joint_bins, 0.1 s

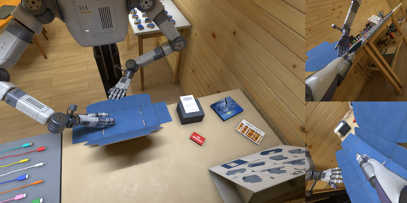R joints 48 49 -86 92 123 -56 2, 333 -102 877, -84 40 -36, 54 69 -49, 29, tips 55 104 74, 26 143 97, 5 153 102, -19 145 97, -38 123 86. L joints -1 41 -91 109 -76 -47 97, 190 14 762, 36 -29 -88, -69 56 -47, 28, tips 55 -104 74, 27 -143 96, 4 -152 104, -17 -142 101, -40 -122 86. Torso joints 793. Base. Camera 919 12 1646, -58 18 -80, 28 96 2

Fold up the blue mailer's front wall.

128 128 128 128 128 128 128 77 128 128 128 128 128 128 128 128 128 128 128 128 128 128 128 133 130 130 137 147 128 113 76 128 128 128 128 128 128 128 127 127 128 128 128 128 128 128 128 128 128 128
